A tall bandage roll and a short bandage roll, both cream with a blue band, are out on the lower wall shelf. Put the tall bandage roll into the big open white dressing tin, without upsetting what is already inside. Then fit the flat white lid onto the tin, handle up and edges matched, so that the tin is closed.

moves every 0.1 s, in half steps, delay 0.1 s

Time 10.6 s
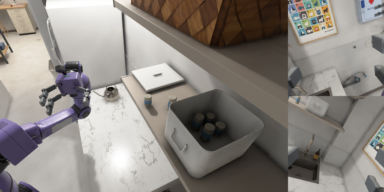C540 R374603220597507523524472407128e331673171 L430603354519508402402503481128e404680426

hold
R506510498501500502500e488510496 L506510498501500502500
R511528495502500503500e474528491 L512528496502500503500e507524500
R511544495e474540487 L511544495e513542498
R504544499e480540485 L503544498e518548498
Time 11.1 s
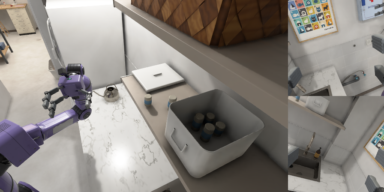C540 R376607219597509523525473407128e328676170 L432608354519509402402502481128e405683426

R493534505e484530487 L492534503e519544496
R485518506498500497500e486518490 L485518506498500497500e515528497
R485502506498500497500e489506495 L485502506498500497500e509512499
R492496503e496500498 L491496501
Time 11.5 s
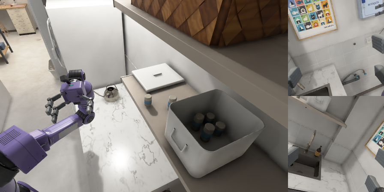C540 R375614220597508522524472407128e324684168 L430614354519508402402503481128e408692426

Re500500500
hold
L503502501
hold
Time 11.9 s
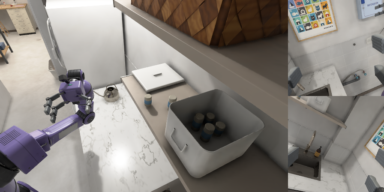C540 R374613220597508523524472407128e323683168 L430614354519508402402503481128e409692425

Le518504488
Le537508472
Le545506467
Le546504464
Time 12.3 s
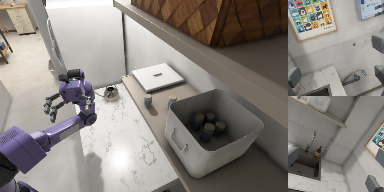C540 R374613220597508523524472407128e323683168 L429613354519507402402503481128e413693422

Le546502461
Le547498458
Le547498458
Le545494457
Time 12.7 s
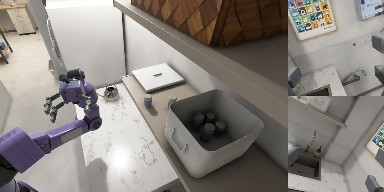C540 R374614220597508523524472407128e323683168 L430614354519507402402503481128e423693414

Le544492455
L509494496502496499500e541482457
L534484489503486501500e526472477
L555472481504474502500e503464505
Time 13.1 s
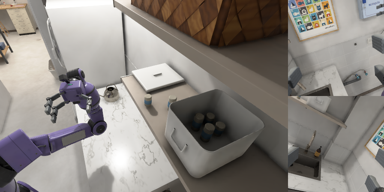C540 R374613220597508523524472407128e323683167 L432613354522508403402503478128e433691404

L567466478507468503500e490458524
L572462477507464503500e484452530
L575462478505464504500e483450529
L575460478504464502500
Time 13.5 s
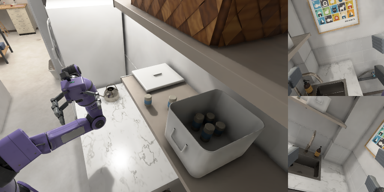C540 R374614220597508523524472407128e323683167 L447605348544514411410502456128e432681407

L576462477504462502500
L573462476502462503500
L572460477502464503500
L570462478502466503500e466418521
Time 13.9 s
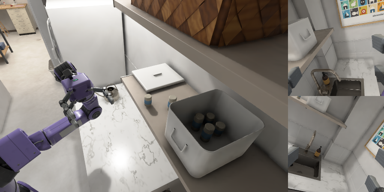C540 R374614220597508523524472407128e323683167 L463596343566519428426502433128e426667414

L560468481502472503500
L551474482501476502500
L547476487501476502500
L544476489501478502500
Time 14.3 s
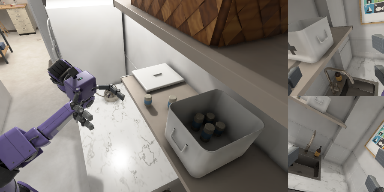C540 R374614220597508523524472407128e323683168 L476590338580523444442502418128e418648418

L541478489498482501500
L543482485499482503500
L550476485502478503500
L561466480502470503500
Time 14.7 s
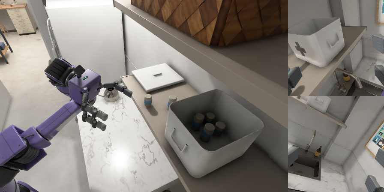C540 R374614220597508523524472407128e323683168 L486585336587526457455501410128e424640410

L569462477501466504500
L571460473501464504500
L572460475501464504500
L572462477501464504500
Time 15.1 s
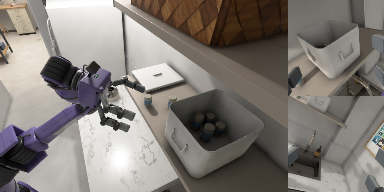C540 R374614220597508523524472407128e323683168 L501576330593530481479500402128e435631389

L565466482501466504500
L554470483499472503500
L535480488500482500500
L515492497499492498500
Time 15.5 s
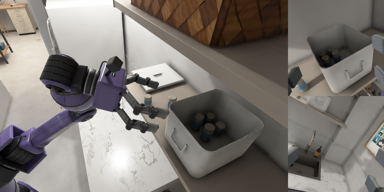C540 R374614220597508523524472407128e323683168 L514569326594535502502500400128e438619368

L505498504
hold
hold
L501502497
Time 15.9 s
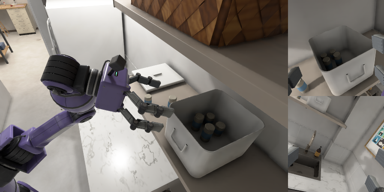C540 R374614220597508523524472407128e323683168 L515569326594534504504500400128e438618365

L499504496502498499460
L495518486502492492500e500506514
L493536473501486484500e503514522
L493550466502480482500e504514517
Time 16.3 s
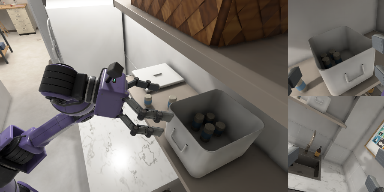C540 R374614220597508523524472407128e323683168 L514572324595530508509500400126e438619367

L493554461504478481500e501506509
L494556460505478479500e500500500
L497554463505478479500e500496490
L506558469506478481500e500492483
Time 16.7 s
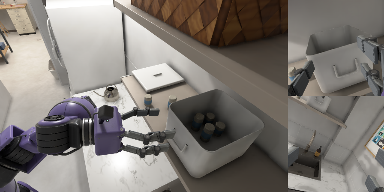C540 R374614220597508523524472407128e323683168 L513584315596513525526500403088e438621369

L516556474508480483500e501492477
L536546492505486489500e499490481
L552532508503492493500e495490493
L547516519501496497500e493488500
